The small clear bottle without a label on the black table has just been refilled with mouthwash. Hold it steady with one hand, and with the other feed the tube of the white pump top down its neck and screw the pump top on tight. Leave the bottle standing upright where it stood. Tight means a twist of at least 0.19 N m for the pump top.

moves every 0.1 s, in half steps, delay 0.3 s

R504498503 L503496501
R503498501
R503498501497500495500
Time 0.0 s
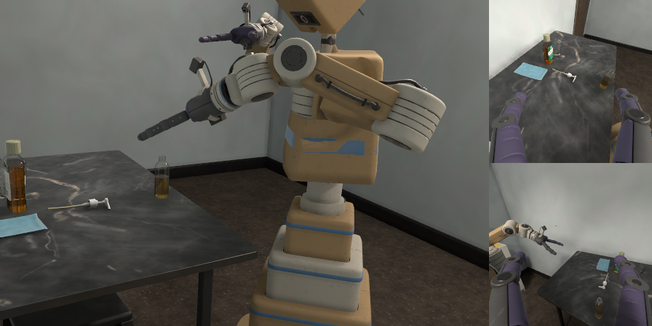C516 R489512588458507410411514543126t500426646i500574647e507539691 L468553491433550555557487581126t500575646i500426647e569534448

R502500499493500488500
R501502497488500479500
R499504494482500469500e500516500
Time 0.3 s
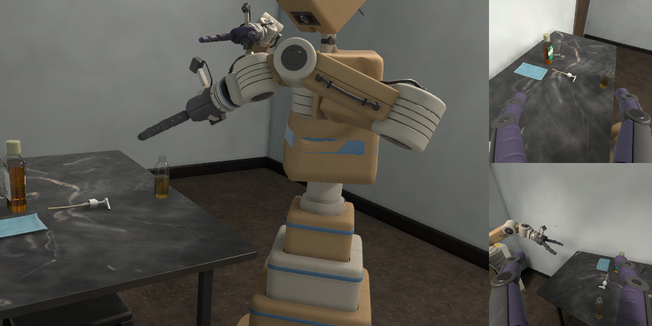C516 R489512588458507410411514543126t500426646i500574647e507539691 L468553491433550555557487581126t500575646i500426647e569534448

R498506492478500460500
R497508490473498451500e502526499
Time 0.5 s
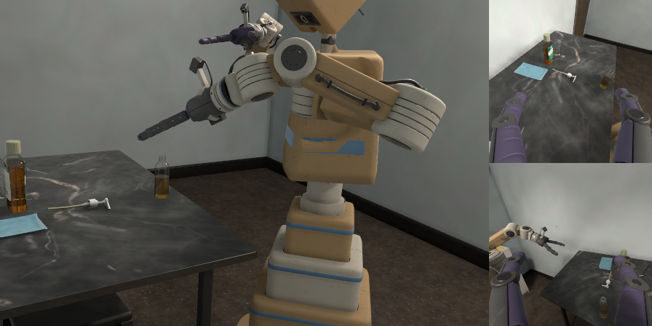C516 R489512588458507409412521542126t500426646i500574647e507540691 L468553491433550555557487581126t500575646i500426647e569534448

R496510489469498444500e503530496
R494512490466500434500e503532496
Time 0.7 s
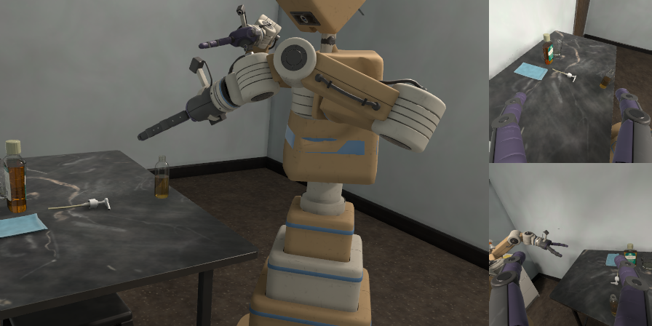C516 R488513587459506409415535540126t500426646i500574647e507541691 L468553491433550555557487581126t500575646i500426647e569534448

R493512488462498427500e504534495
R490516487457498419500e505540497
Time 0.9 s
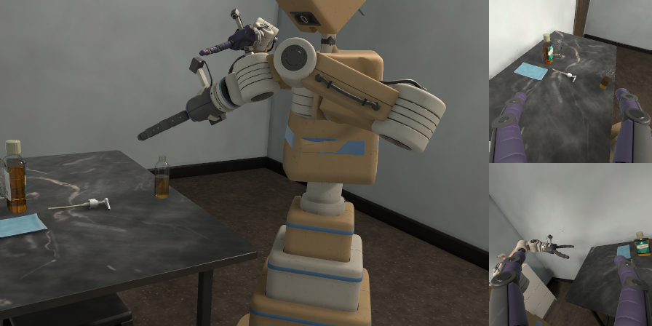C516 R488514585461504408424555535126t500426646i500574647e507544691 L468553491433550555557487581126t500575646i500426647e569534448

R487518489453498412500e508544493
R485520490452498405500e510544492
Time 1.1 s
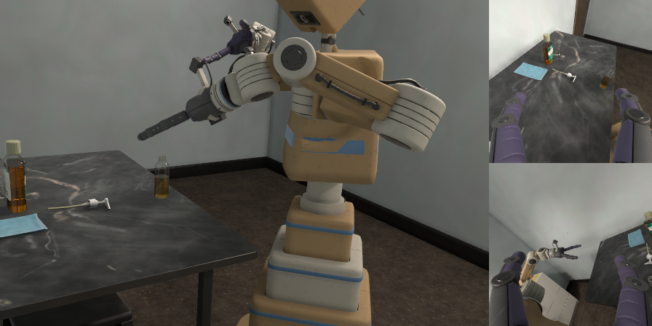C516 R487515584462502408441576526126t500426646i500574647e507547690 L468553491433550555557487581126t500575646i500426647e569534448

R483524489449498400500e511544491
R481528490447498397500e512546493
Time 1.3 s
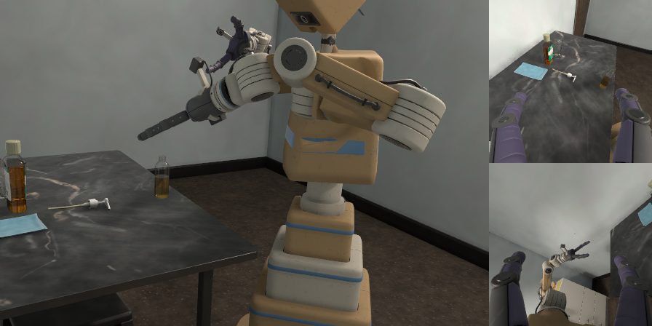C516 R485517582462499407468594512126t500426646i500574647e508551690 L468553491433550555557487581126t500575646i500426647e569534448

R479532491443498390500e516550491
R476534493441498386500e517550490
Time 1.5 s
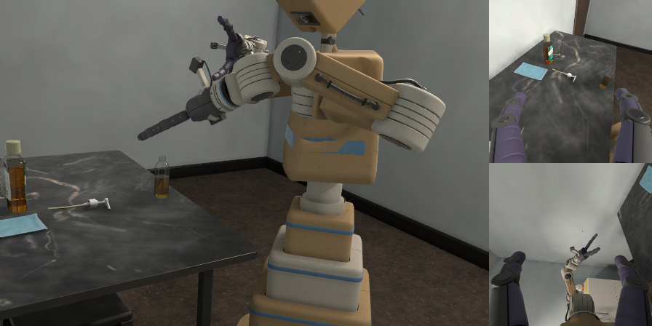C516 R483519581462496408503600494126t500426646i500574647e509555689 L468553491433550555557487581126t500575646i500426647e569534448

R476540493438496385500e520550491
R475546496437498386500e522550490
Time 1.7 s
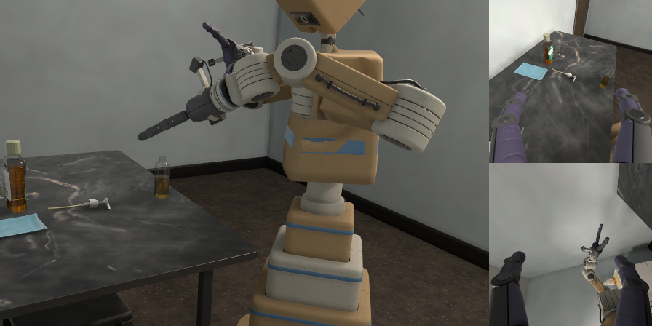C516 R481523580460493408541588475126t500426646i500574647e510560689 L468553491433550555557487581126t500575646i500426647e569534448

R474550498436498385500e525550488
R477554499435498383500e527548487
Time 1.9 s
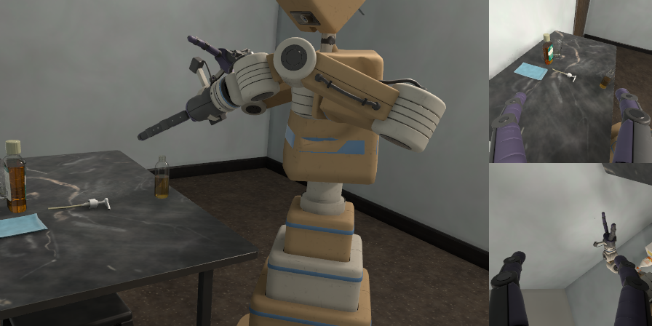C516 R477527579458490410574554459126t500426646i500574647e512565687 L468553491433550555557487581126t500575646i500426647e569534448

R478560501433500384500e528546489
R479564503432502387500e530544488
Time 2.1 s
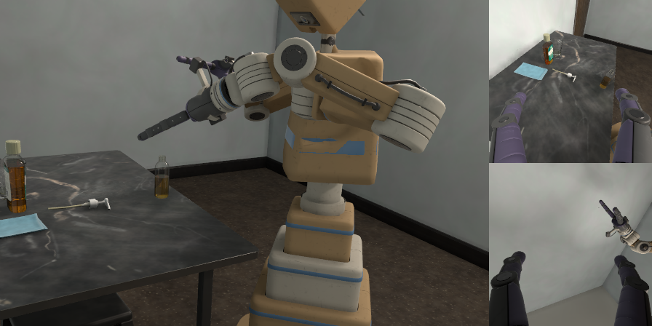C516 R474533578453488412588508452126t500426646i500574647e514570687 L468553491433550555557487581126t500575646i500426647e569534448

R481570504432504389500e533544489
R486572503433506396500e532540487
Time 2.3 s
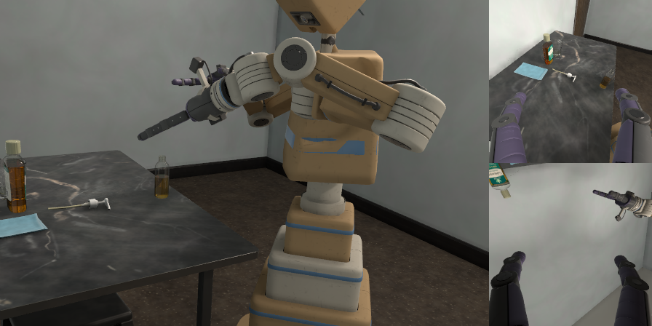C516 R471539578449488415581459457126t500426646i500574647e517576685 L468553491433550555557487581126t500575646i500426647e569534448

R489576504432508398500e534538488
R493574504435510404500e533534486
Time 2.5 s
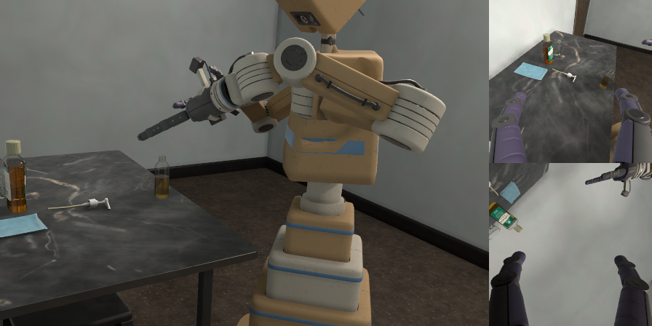C516 R469546578444490418554421472126t500426646i500574647e520580684 L468553491433550555557487581126t500575646i500426647e569534448

R498572505438510409500e532532487
R503572505439512415500e533530489
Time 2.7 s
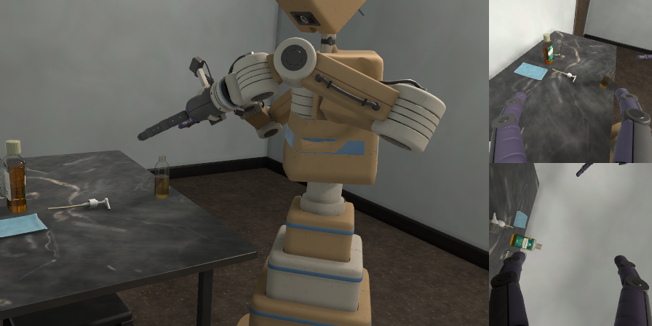C516 R467555579438493421517402495126t500426646i500574647e524585683 L468553491433550555557487581126t500575646i500426647e569534448

R507572505442514420500e531526490
R509566504448516428500e528522489
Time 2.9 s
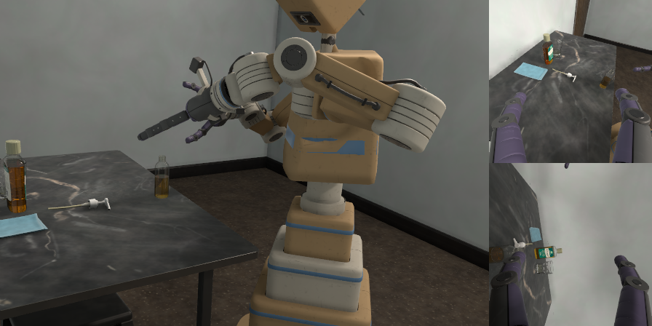C516 R466563579434498425482403518126t500426646i500574647e528588682 L468553491433550555557487581126t500575646i500426647e569534448

R510562506452516435500e526522490
R512556505456514442500e525518491
